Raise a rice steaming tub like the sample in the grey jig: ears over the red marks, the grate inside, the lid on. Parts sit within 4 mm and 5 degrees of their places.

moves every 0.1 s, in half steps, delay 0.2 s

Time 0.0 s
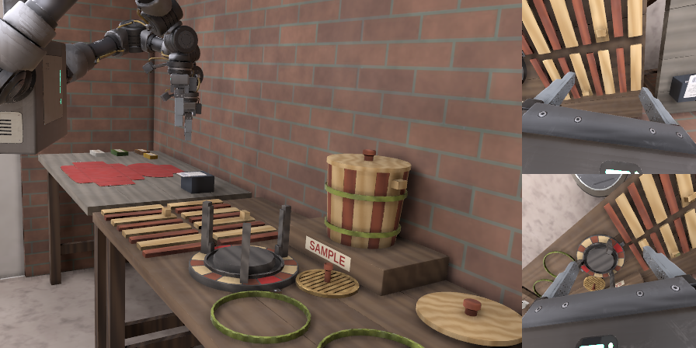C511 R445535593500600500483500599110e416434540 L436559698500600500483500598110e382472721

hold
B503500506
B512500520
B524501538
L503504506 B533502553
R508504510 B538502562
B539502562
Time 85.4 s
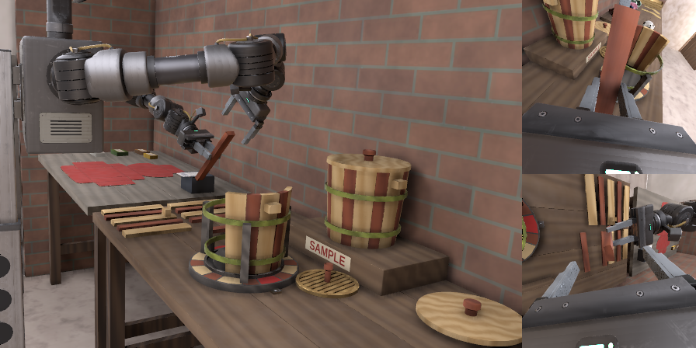C511 R481540632453577544444436553110e493493541 L466566645567541438432500427032e380523736

R490514508503500499460
R482526515500500500460
R478534522500500500460
R478534522500500500460
R484526516500500500460
R489516507500500500460
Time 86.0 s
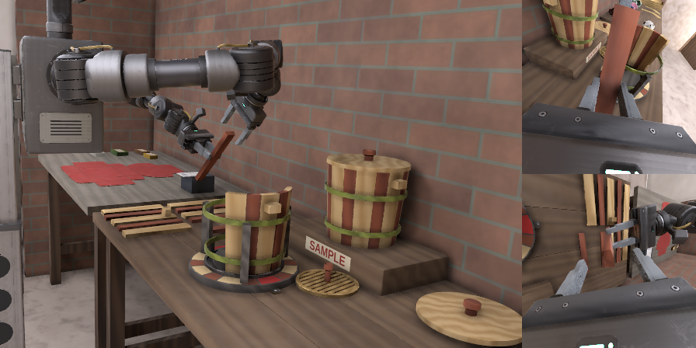C511 R478545635453576544444436552071e494497543 L466566645567541438432500427032e380523736

R495506501501500498460
R498500499500500500472
hold
hold
hold
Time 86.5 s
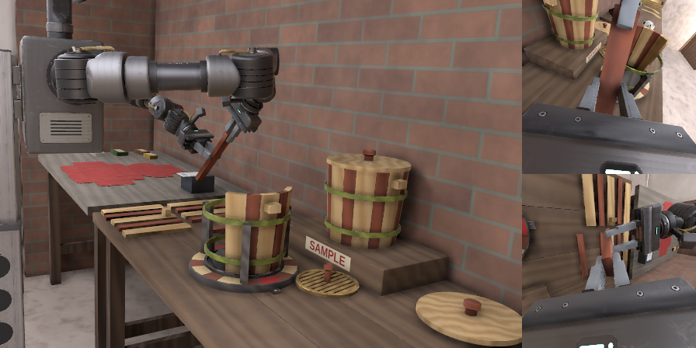C511 R475549637454577544444436552014e494500545 L466566645567541438432500427032e380523736

hold
L497498501501500498530
hold
hold
L499500502
L499500502
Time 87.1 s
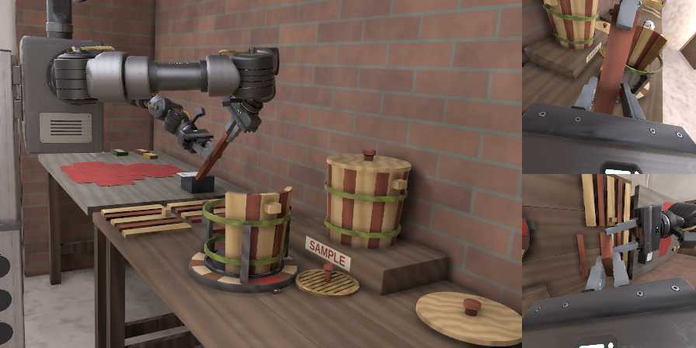C511 R475549637453577544444436552014e494500545 L466565646567541438432500427047e380523737

R500498500501498498500 L496498502
R502496497503494495500 L488494512499500502500
R505494491505486491500 L482492522499498506500
R511486486510472483500 L487504530500490519500
R517480480514458473500 L496518530501484526500
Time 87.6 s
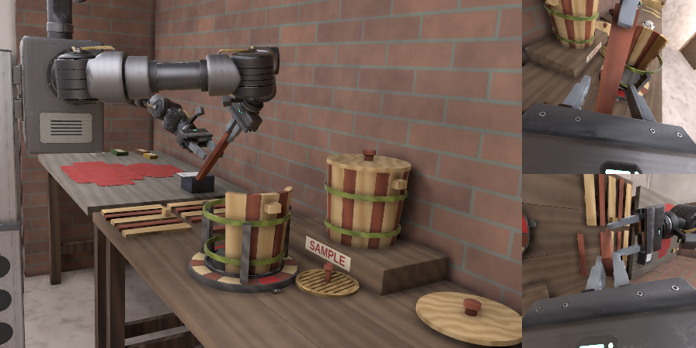C511 R476549636454577544441436550014e494499545 L464565648567541438432499427062e378522737

R521476476516448465500 L500518519502488520500
R525474473518442462500e489436498
R526474471520440463500e487436499 L500500500
R525474470519438465500e486440496 L502504501500498504500
R522476471516436465500 L517530510500484523500e536482486
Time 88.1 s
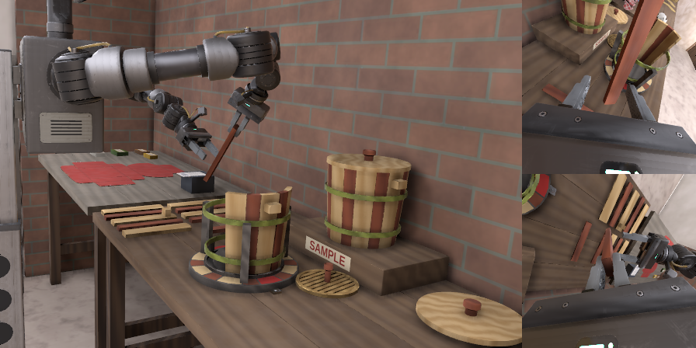C511 R481543630459584536412453510014e492488545 L463567652565551443439491421062e378518738

R525476470515434467500 L534558520501468545500e570464472
R527478470514434469500 L543572525504456556500e592464455
R527480470513434470500 L545574526507450555500e598470444
R527480470513432470500 L543574525510446550500e601476435
R525484470512432472500 L541576529512444547500
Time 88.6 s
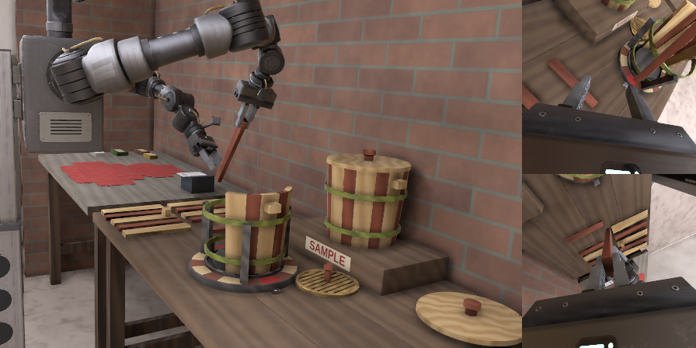C511 R487537623467591526414482452014e488473545 L470579657557571459464477410062e390513733

R525484470511432474500 L541570529514442543500
R525490470510430476500 L541572529516438540500
R527492467508430479500 L540572526520438533500
R527494467508430482500 L537572524521442527500
R528496468508428482500 L527568518517454519500
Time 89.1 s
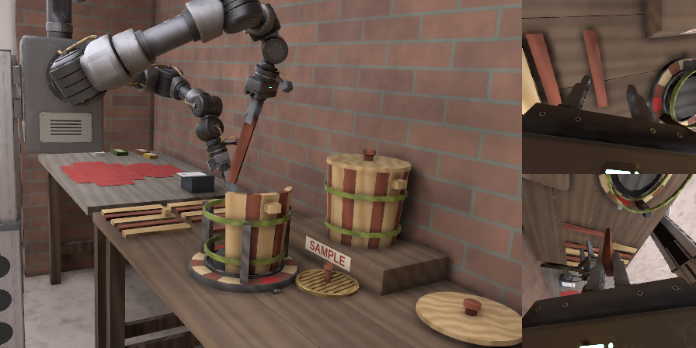C511 R494534615475595517457505410014e483462545 L481598664537593494523484404062e415510713

R527496467506426482500 L518564513513468513500
R527496467506426482500e475466506 L507550509508482507500
R527496470505428484500e481474500 L501534503
R528496465504428486500e492488498 L499516502
R530496464505426487500e499496497
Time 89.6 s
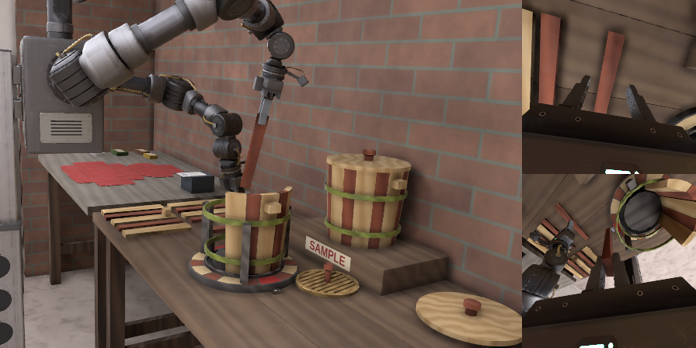C511 R501533606482598509522513403014e478454546 L487614668523596515553500415062e427519691

R531500463504426489500e498496496
R531500463503426490500e498498496
R531498463502426492500e498496496
R531500463502426492500e502500492
R532502461502424492500e502500489
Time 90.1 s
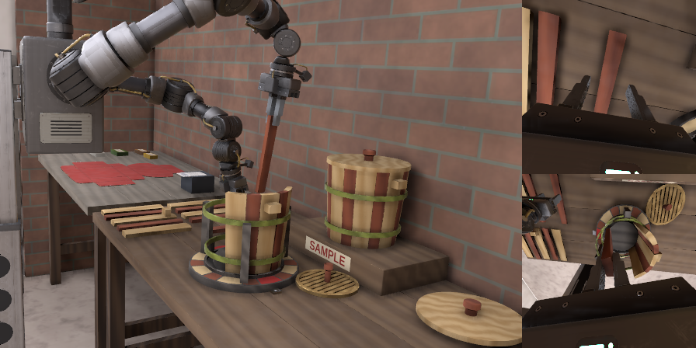C511 R509532597488599503578511438014e477452545 L487615668523596515553500415062e428521691

R533506459503426495500e504506489
R534508462502430497500e504506489
R530510464502438497500e509510489
R521508476501454498500e508510491
R512506484500472500500e503504495
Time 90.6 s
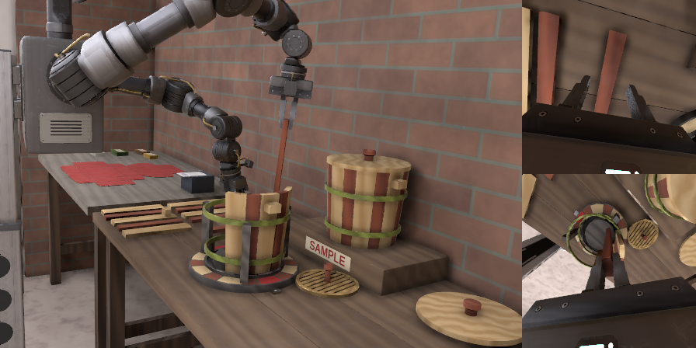C511 R518534586493600499600507498014e477453543 L487615668523596515553500415062e428521691

R506502494500486500500
hold
hold
hold
R499504497 L500500500500500500484
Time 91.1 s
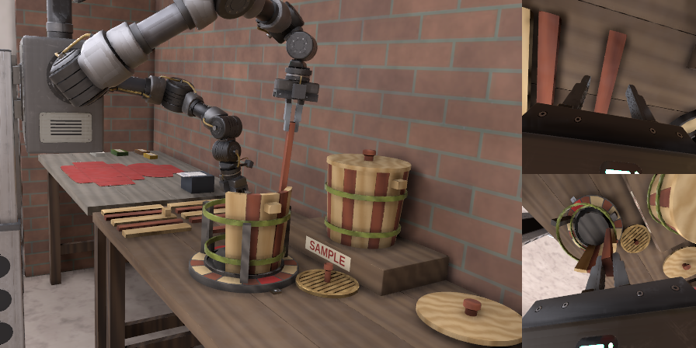C511 R520535584494600498598507517014e478454542 L487615668523596515553500415062e427521691

R500514496
R499532495
R499552495e523536481
R499572495e531552479
R500586496
R499588497 L498504499
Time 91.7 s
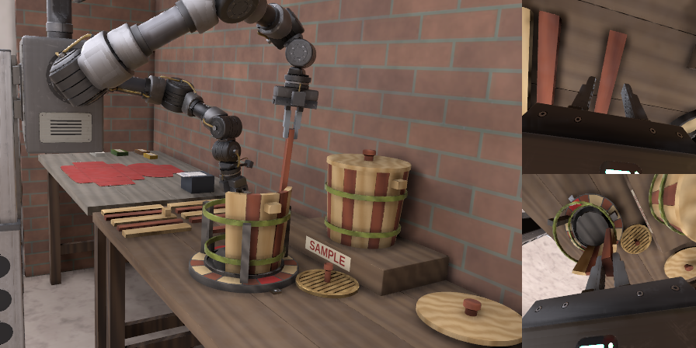C511 R520541583494600498598507516014e481458539 L487615668524596515553500415046e427521691

R497582498e529562487 L497512498
R498568499 L493526496
R501556498 L491536495
R503546499 L490542494
R501538498 L491544495
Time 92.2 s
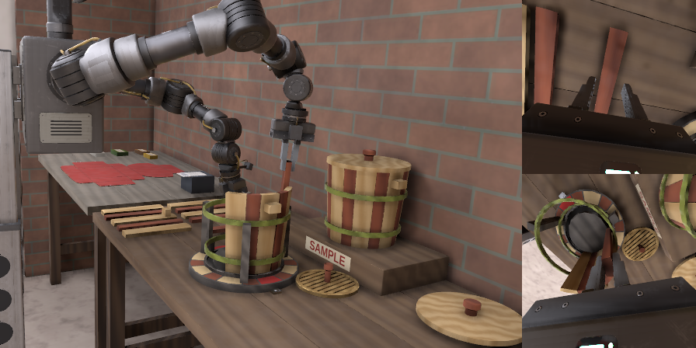C511 R520562582493600498598507516014e488473536 L486618667523596514553500415046e427523690

R501534498 L493538496
R501534498e509530496 L494530499
R501530498e510534494 L498518499
R499524497 L498512499
R498514499
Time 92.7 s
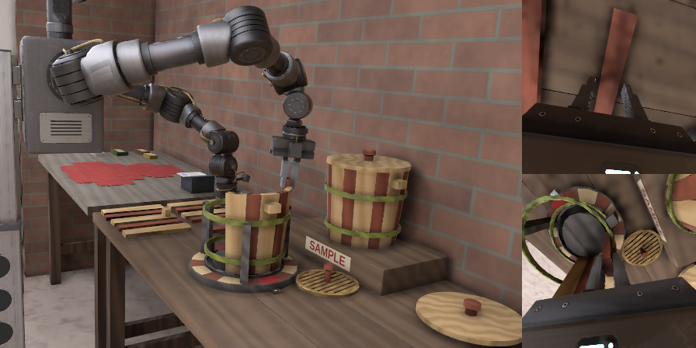C511 R521573581494600498598507516014e491480536 L484628666523596515553500415046e427530688

R500506500
hold
hold
hold
R498498499500502500540 L500500500500500500460
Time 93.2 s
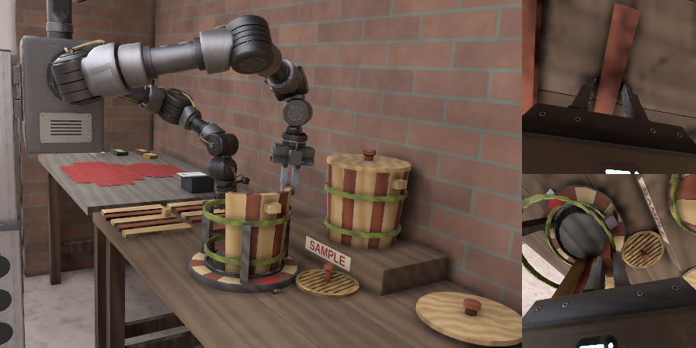C511 R521577581494600498598507516014e492484536 L484630666523596515553500415046e427531688

R498498499500502500540 L500500500500500500460
R500498500500500500540 L500500500500500500460
R500498500500500500540
R500498500500500500540 L500500500500500500467
R499496502500500500540
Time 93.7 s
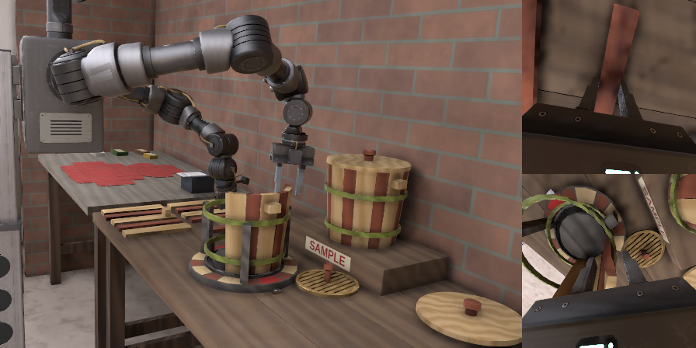C511 R521577581494600498599507516051e492483536 L484630666523596515553500415032e427531688

R496480502502500501540 L500498500
R493460508503504502500 L500494500
R479438524505514508500 L500482500
R462424545510526515500 L497468501
R444418567515538523500 L494446503498504499500e499454525
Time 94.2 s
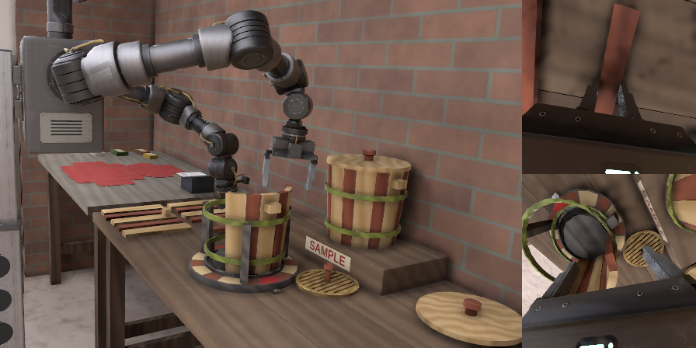C511 R520571582492600500599508514110e491481535 L484629666523596515553500415032e427531688

R433420581517548526500e491474499 L490426501496512495500e491442543
R425422591516552532500e493480500 L485414494492526490500
R421428595515552537500 L480414483486538485500
R417444602513550538500 L476418474481552477500
R416458603511548541500 L474422466480560472500
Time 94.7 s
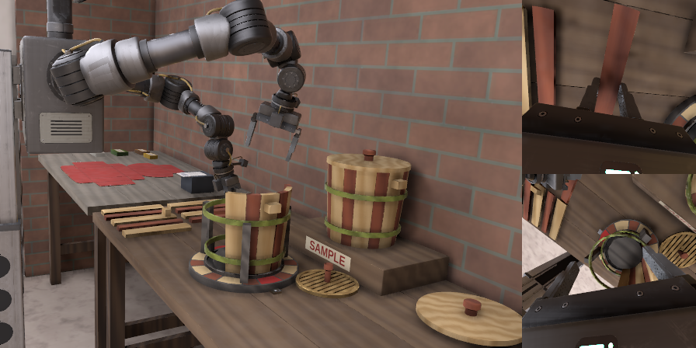C511 R504551602474595519593530478110e489474535 L482612665530595507541494409032e424519697

R417468602509544540500 L474422461483562466500
R424476592507540539500 L474422461484560460500
R443484569506528529500 L474420461487558455500
R465492544504518521500 L471420462490556450500
R482496522 L473420463492552447500e417520558
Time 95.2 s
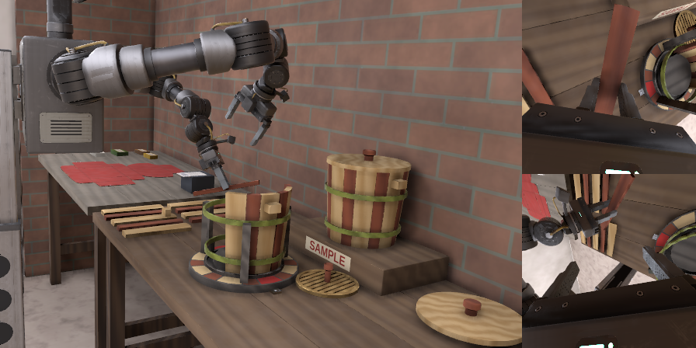C511 R484541627456580540563559450110e492484538 L475592657551582473486476404032e407512720

L472420465494548443500e420526548
R499500502502500501500 L473424468496542444500e428530539
L475432471496534449500e444532525
L483450478497524461500
L491468488499514474500
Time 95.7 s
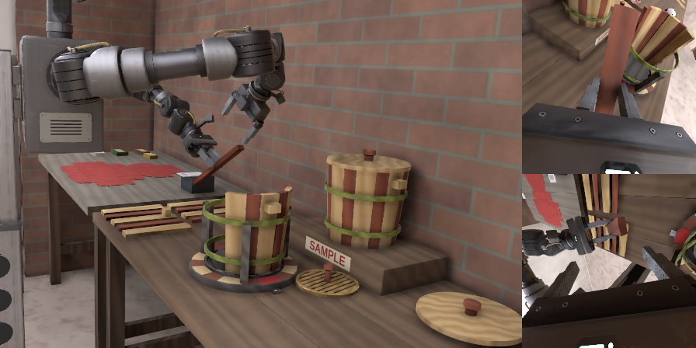C511 R481540631453577544556564448110e493488540 L468571648565552444440491421032e387516734

L497484494498508487500
hold
hold
hold
R496506502500502500460
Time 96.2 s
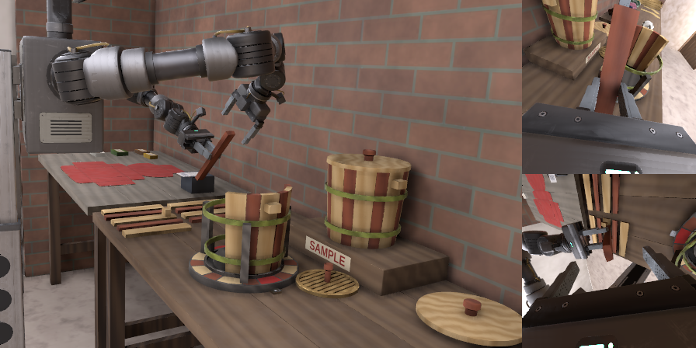C511 R481540631453577544556564448110e493488540 L466565645566541437431500427032e382520736

R490514508500502500460
R482526515500500500460
R476534521500500500460
R478534522498500499460
R483526518500500500460
R490514508500500500460
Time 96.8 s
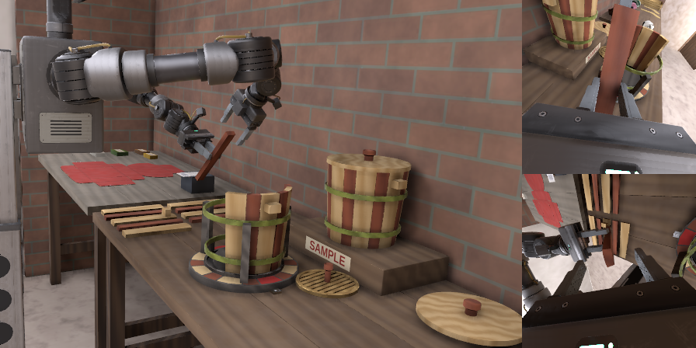C511 R477545634453577544556564447077e493492541 L466565645566541437431500427032e382520736

R495506501500500500460 L498500499
R498500499500500500466
hold
hold
hold
